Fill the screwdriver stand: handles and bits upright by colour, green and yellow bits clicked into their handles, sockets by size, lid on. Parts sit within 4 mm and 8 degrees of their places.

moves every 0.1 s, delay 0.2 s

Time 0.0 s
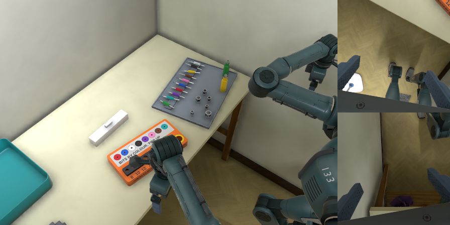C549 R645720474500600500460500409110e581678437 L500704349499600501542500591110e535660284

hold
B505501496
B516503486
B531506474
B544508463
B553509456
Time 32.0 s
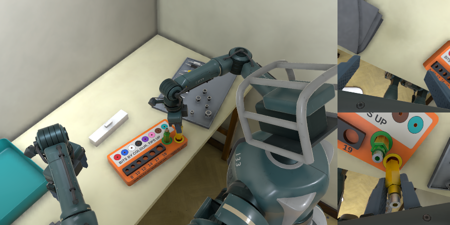C549 R512739435517598499508500600023e567685474 L431704357499600500538500593110e468664293

R500505500
R500506500
R500506500
R500505500
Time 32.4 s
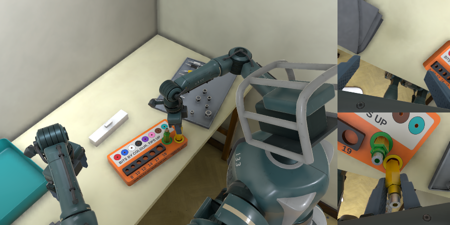C549 R512741435517598499508500600023e567685474 L431704357499600501538500593110e468664293

R500505500
R500505500
R500505500
R500505500
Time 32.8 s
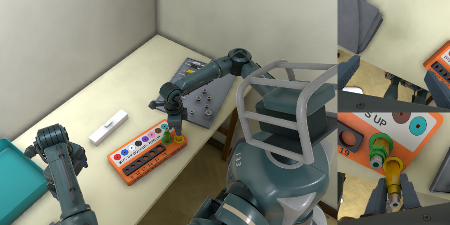C549 R512744435517598499508500600023e567687474 L431704357499600500538500593110e468664293

R500505500
R500505500
R500505500
R500505500
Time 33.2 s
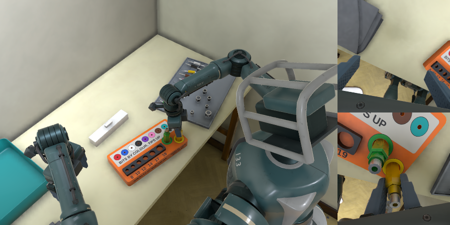C549 R512746435518598499508500600023e567688474 L431704357499600500537500593110e468664293

R500505500500500500511
hold
hold
hold
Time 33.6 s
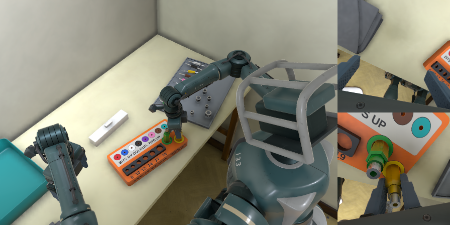C549 R512748435517598499508500600026e567689474 L431704357499600500537500593110e468664293

hold
hold
R500491500
R501480501
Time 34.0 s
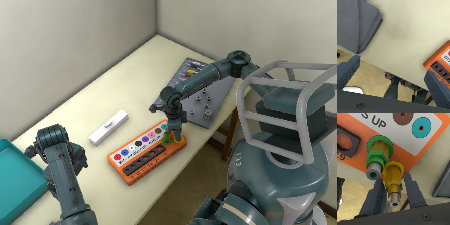C549 R512748435518598499508500600034e567689474 L431704357499600500538500593110e468664293

R501468502500501499500
R504462507500503499500
R512471521498508497500
R520486536497514495500
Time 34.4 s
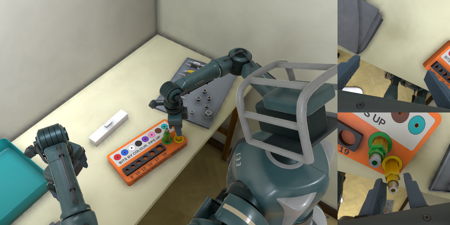C549 R512740436518598499508500600034e567685475 L431704357499600500538500593110e468664293

R523497543496517494500
R523501542496517494500
R523503540497517494500
R521503538498515494500
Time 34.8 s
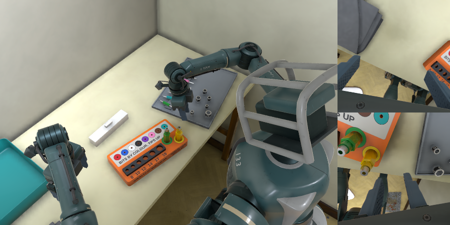C549 R520732449523597491526503596034e578683480 L431704357499600500538500593110e468664293

R516502529498511495500
R510501519498508497500
R505501509
hold
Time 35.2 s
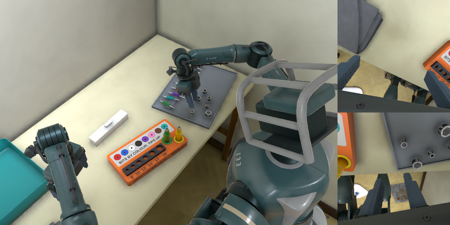C549 R528733465527594481547504588034e588685483 L431704357499600500538500593110e468664293

hold
R500500500
hold
B499498503
B498493509
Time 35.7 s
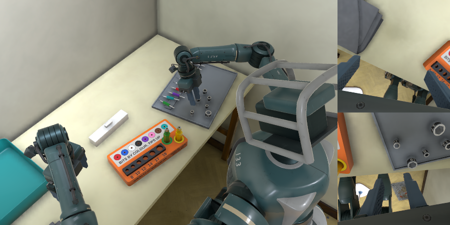C549 R529734467528594479550504586034e589685483 L431704357499600500537500593110e468664293

B497487516
B496483522
B495478527
B494474533
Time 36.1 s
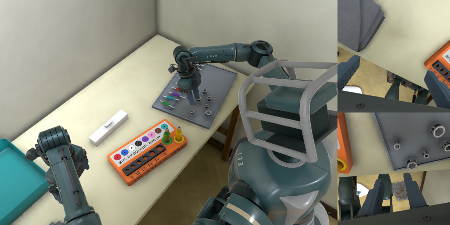C549 R529733467528594480548504588034e588685485 L433704355500600500535500594110e472664292

B493471537
B492468541
B492466544
B492464546
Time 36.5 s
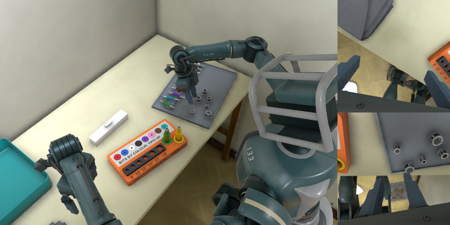C549 R527734469530594483539504592034e584685492 L442704348499600500526500597110e486664289

B492463546
B492463546
B492464546
B492465545
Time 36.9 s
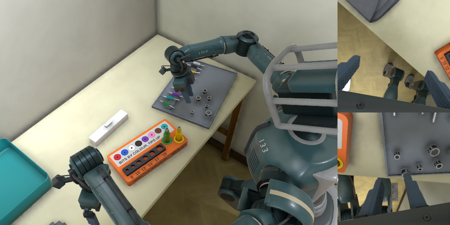C549 R523733471532594487526504596034e577685502 L457704340499600500512500599110e508664287

B492467542
B493470539
B494473535
B495477529
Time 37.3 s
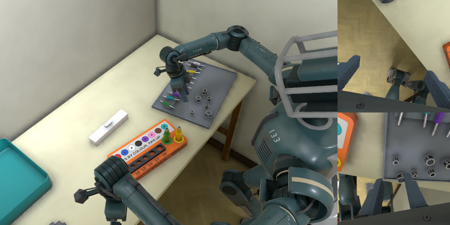C549 R520734472534594492513504599034e569685511 L472704333499600500499500600110e530664288

B495481523
B496486518
B498491512
B499496506
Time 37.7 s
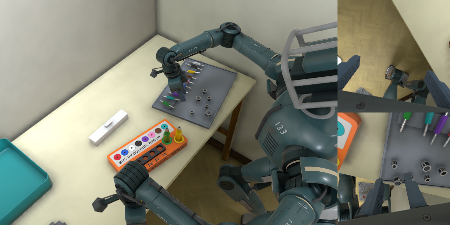C549 R517734473534594495504504600034e562685516 L482704330499600500490500599110e544664291

hold
hold
hold
hold
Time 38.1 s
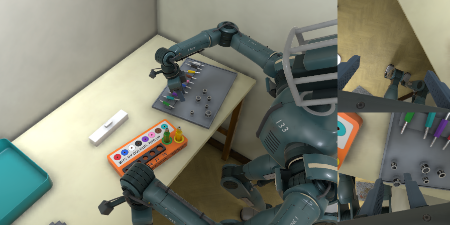C549 R516734473534594496501504600034e561685517 L485704329499600500487500599110e548664291

R500500506500502499493
R500501513500505498500e505495504
R499505524501508497500e508492506
R498507533501510496500
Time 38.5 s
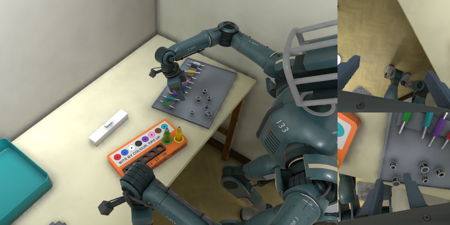C549 R516734475535593495503504600029e561685517 L485704329499600500487500599110e548664291

R497511541500512495500
R497515546500512495500
R497519547500512495500
R498522544500512495500
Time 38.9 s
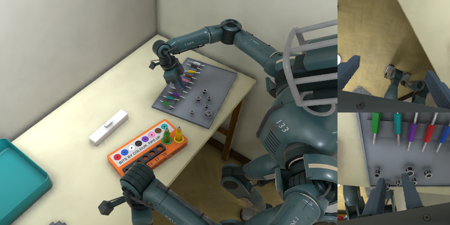C549 R515737490540591489520503598027e564684520 L485704329499600500487500599110e548664291

R498525536500512495500
R499527526500511496500
R499522513500508497500
R499515504500505498500
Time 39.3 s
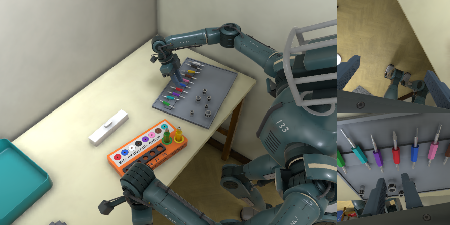C549 R514747508544588481538501593027e565689520 L485704329499600500487500599110e548664291

R499508500501503499500
hold
hold
hold
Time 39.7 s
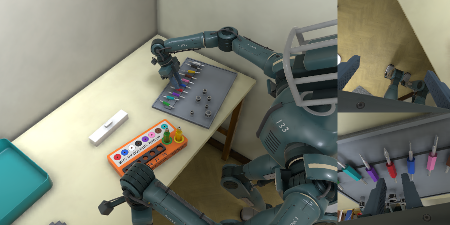C549 R514753510545586478544500590027e563693519 L485704329499600500487500599110e548664291

R501505499
R501511499499501500500
R501514499
R500513499
R500508500
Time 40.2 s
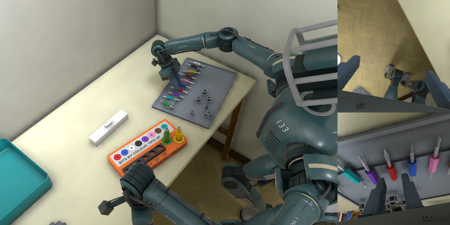C549 R514756510545586478545500589027e564694519 L485704329499600500487500599110e548664291

hold
hold
R500500500501500500473
hold
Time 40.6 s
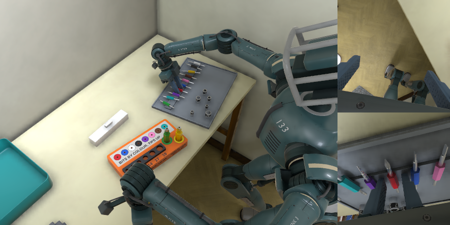C549 R514759510545586477545500589027e563695518 L485704329499600500487500599110e548664291

hold
hold
hold
hold
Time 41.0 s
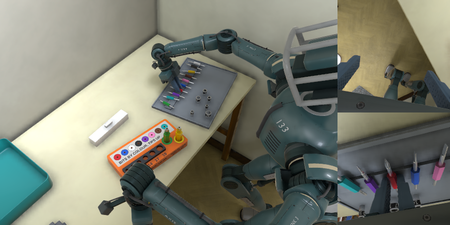C549 R514759510545587478545499589013e563695518 L485704329499600500487500599110e548664291

R500494500
R499488498500500501500
R494481490501500503500
R488477480503499506500
R480476470505499511500
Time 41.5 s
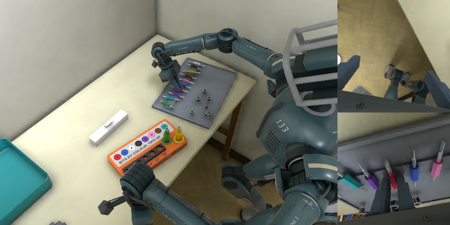C549 R514757509544587478545500589013e564694519 L485704329499600500487500599110e548664291

R476478463507499515500
R473480459508499517500e495484496 Le500500500
R472483458508498517500e491486492
R472485458508498517500e488488489
